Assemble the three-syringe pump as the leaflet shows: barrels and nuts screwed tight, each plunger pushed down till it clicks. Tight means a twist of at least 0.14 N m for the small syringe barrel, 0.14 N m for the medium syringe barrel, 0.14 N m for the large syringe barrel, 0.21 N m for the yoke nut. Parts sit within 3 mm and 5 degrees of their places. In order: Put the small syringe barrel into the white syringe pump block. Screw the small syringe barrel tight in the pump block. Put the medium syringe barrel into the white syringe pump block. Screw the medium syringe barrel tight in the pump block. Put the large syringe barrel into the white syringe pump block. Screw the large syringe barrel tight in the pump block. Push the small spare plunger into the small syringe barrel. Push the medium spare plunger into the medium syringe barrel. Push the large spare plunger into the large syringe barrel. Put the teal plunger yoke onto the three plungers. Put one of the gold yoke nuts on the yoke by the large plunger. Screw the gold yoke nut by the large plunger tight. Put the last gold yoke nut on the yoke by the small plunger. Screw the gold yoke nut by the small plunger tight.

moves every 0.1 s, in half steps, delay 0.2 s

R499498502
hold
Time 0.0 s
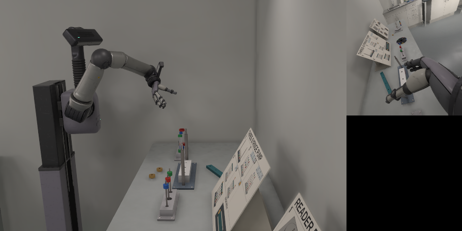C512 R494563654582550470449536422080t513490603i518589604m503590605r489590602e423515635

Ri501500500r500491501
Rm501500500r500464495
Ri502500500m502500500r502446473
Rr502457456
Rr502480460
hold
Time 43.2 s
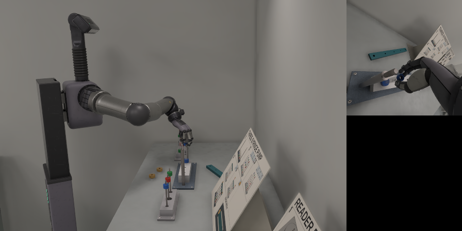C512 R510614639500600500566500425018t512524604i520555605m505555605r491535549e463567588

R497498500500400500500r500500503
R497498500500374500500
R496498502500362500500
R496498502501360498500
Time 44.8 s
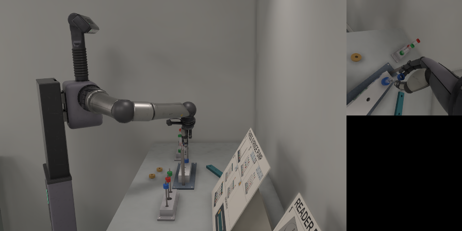C512 R510615639500600499489501599020t513523604i520555605m505556605r491534555e454561578

R496498502502428501500i500496500m500495500
R497498500500486500500t500498500i500495500m500495500
R497498500498542499500m500495500
R497500500498590499500t500501500i499500500m500499499
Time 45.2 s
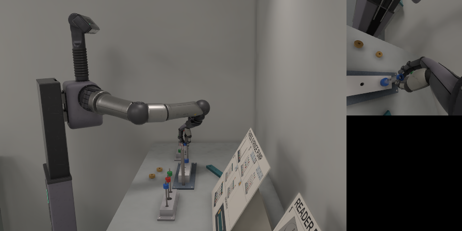C512 R510614640500600500430500571014t513525604i520552605m505551605r491534555e465566589

R498500499500622500500t500507499i499498499m500498498r500500499
R498500499500638500500t501512497i499496498m500496497r500500497
R498498499500642500500t501512497i499495498m499494497
R499498502501638498500t502511497i499495498m499493497
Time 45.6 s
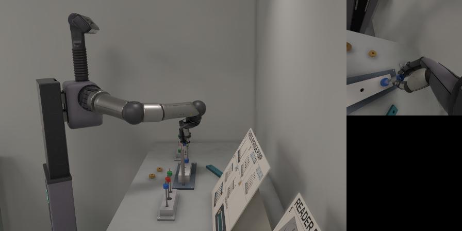C512 R510615640500600499460501592012t512525604i520550605m505550605r491534555e459564583

R499498502504632498500i499494498m499491497r500500498
R499498502504624498500r500500498
R496498502503616500500m500492497r500500498
R496498502501614498500
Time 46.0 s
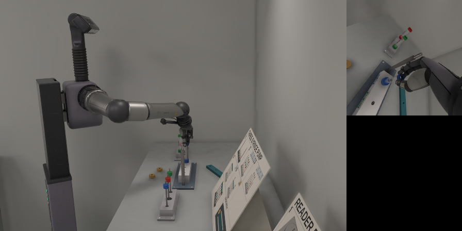C512 R510615639500600498537502593010t512527604i520550605m505550605r491534552e446560573

R497498503501616498500t503510497r500501498
R497498503501622496500
R497498503501630496500
R497496503501638496500i498493498r500501498
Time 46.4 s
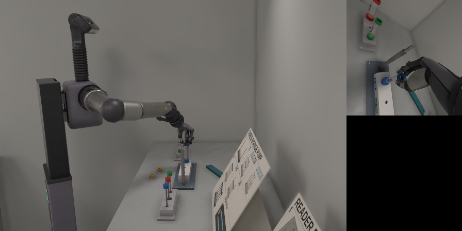C512 R510615639498600499586502551009t512528604i521550605m505550605r491534550e442559571

R499496502500644497500e584538562
R499496502498640496500t502507498i498495498m500495497
R497498503497622497500t500502499i500499499m500499499r500500501
R497496503497588497500t499500500i500501500m500501500r500499501
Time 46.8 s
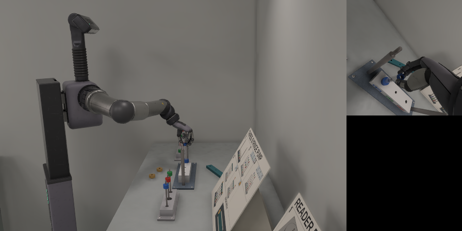C512 R510615639498600500598502478009t512527604i521550605m505549605r491535548e452562577

R497496503498532499500t500499500i501503500m500503500r500499501
R496498502498476499500t501497500i500504500m500503500
R497498500500422500500t501498500
R497498500500386500500
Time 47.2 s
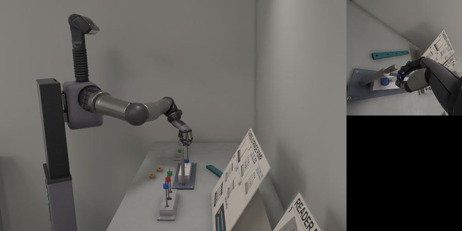C512 R510615640499600500572500431013t511526604i521551605m505552606r491535548e462567587

R497498500501366498500i500502500m500503500r500500503
R496498502501360498500r500499505
R497496503501364498500i499501500m500502500e424468453
R499496502501370498500r500500504
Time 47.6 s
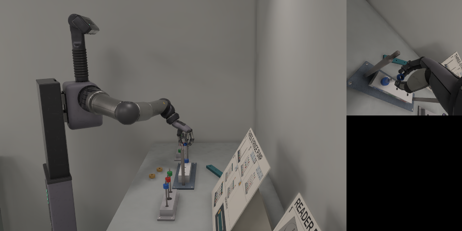C512 R510615639499600500597501477018t512524604i521554605m505554605r491534549e453563578

R502496501503378497500
R502498501504382498500
R502496501503384497500
R503496503503380497500
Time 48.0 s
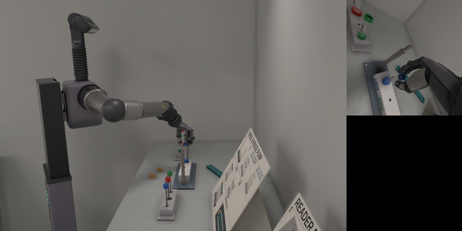C512 R509615639498600499586502550019t512524604i520555605m505556605r491534554e442559571

R502496504503376497500
R500496506503370500500
R499496504503362500500
R498496506503356500500e583536569
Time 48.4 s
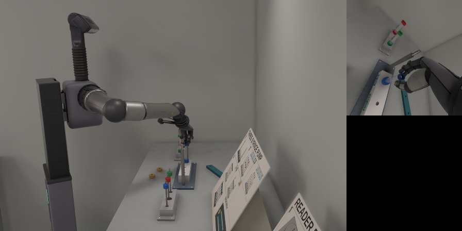C512 R510615639500600498536502593019t512524604i520555605m505556605r491534555e446559573

R499496504503358500500t501502501i500498501m500496500
R496498505503376500500t501504501i500496501m500495500
R497498503502404501500i500495500m500495500e551526560
R496498502500458500500t500506500i500493500m500495500
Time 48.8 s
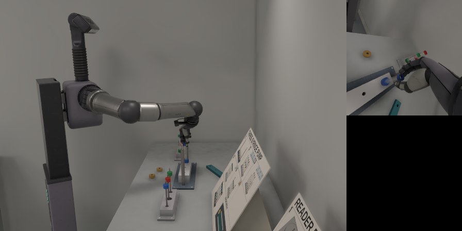C512 R510615639500600499459501591019t512524604i520555605m505555605r491534555e459564583

R497498500500512500500t500501500i500493500m500495500
R497498500500568500500t499503499i500498500m500499500
R497500500500608500500t500509497i499497498m500498498
R498500499499632502500t501515495i499496497m500496497r500500498
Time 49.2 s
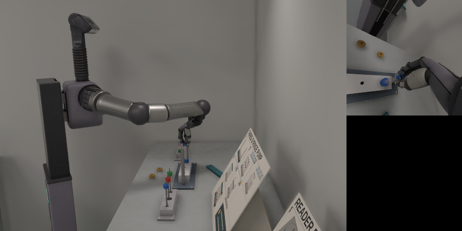C512 R510614640500600500431500572012t513525606i520550606m505550606r491534555e464567589

R497498500500640500500t503517495i499494498m500493497
R499498502500638500500i499494498r500500498
R497498503501632498500t504514496i498493498m499492497r500500498
R497498503501624498500i498493497m499491496r500500498
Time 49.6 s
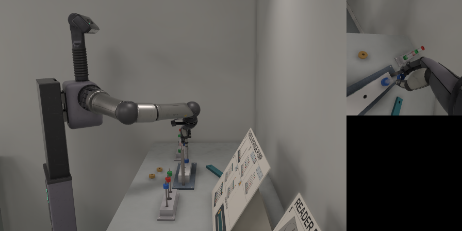C512 R510615639500600499490501600010t511528604i520549605m506551605r491534553e453562578

R497498503501618498500r500500498
R497498503501614498500
R497498503501614498500r500500498
R499498502501618498500
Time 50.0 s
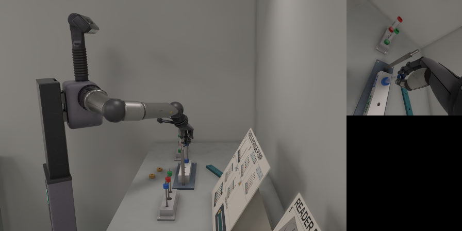C512 R510615639499600498559502581009t512528605i520550605m505551606r491534551e443559572

R499498502500624497500
R499498502500634497500t504513496r500501498
R499498502498640496500e578536554
R499498502497644497500t504512496
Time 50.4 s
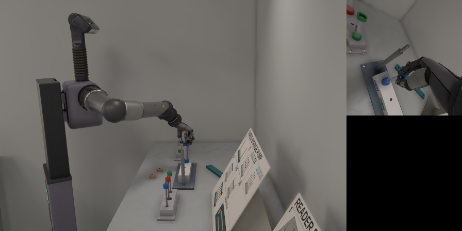C512 R510615640498600500596502527009t512528605i520550605m505551606r491534549e444559572

R499498502497632497500t501506499i499496499m500496499
R499498502497610497500t499500500i500501500m500501500r500499501e567536566
R497498500496576499500t499499500i500502500m500502500
Rt500498500i500503500m500503500
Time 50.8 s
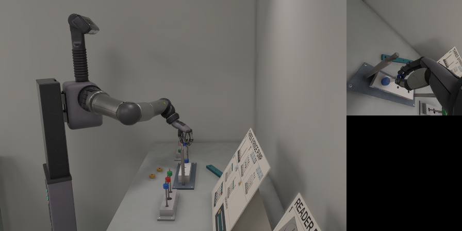C512 R510615640499600501587502451010t513528605i520550605m505551605r491535548e457565582

R497498500497518500500t501497500i500504500m500504500
Rt501497500i500504500
Rr500500501
Ri500501500r500500504
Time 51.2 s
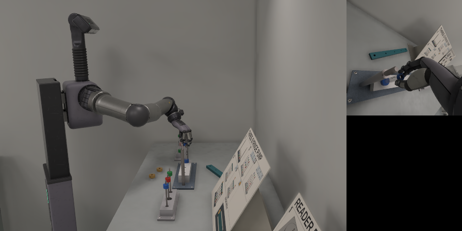C512 R510615639500600500567500425016t512525605i520553606m505554606r491534549e463568588

R499498502500494500500r500499505
R499498502500474500500m500499500r500500505
R499498502500448500500
R499498502500412500500
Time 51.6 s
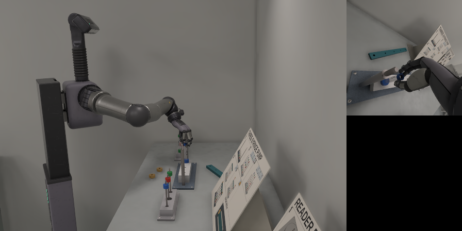C512 R510615640500600500567500425020t513523605i520556606m505556606r491534552e463568588

R497498500500384500500
R497498500500366500500
R497498500501360498500
R499496502501364498500
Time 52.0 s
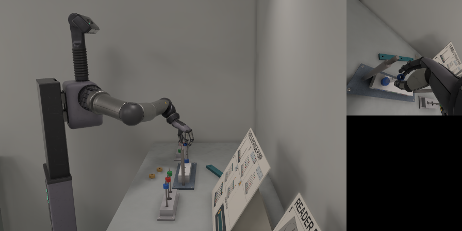C512 R510615640499600500591501459020t513523605i520556606m505555606r491534555e456564581

R499496502501372498500
R502496501503378500500
R503496503504382498500
R503496503503384497500
